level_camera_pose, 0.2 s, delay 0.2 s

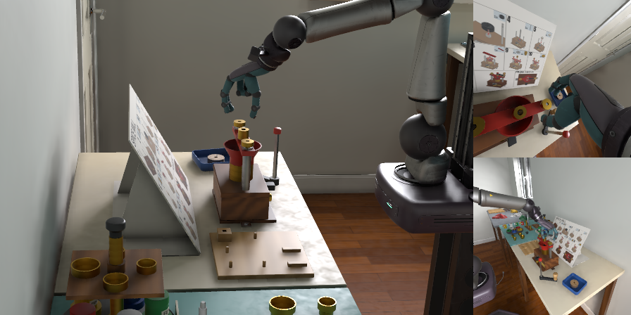R 34 570 1836, 0 100 0, -82 0 57, 55, tips 15 12 124, 24 82 126, 6 82 125, -10 40 66, -22 39 59. Base. Camera 801, 1 35 94, 100 -4 0
R508643709500600500418500557055t500500500i500500500m500500500r500500500l500500500 B500500500

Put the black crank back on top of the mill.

R511640686500600500404500528056t500499500i500501500m500501500
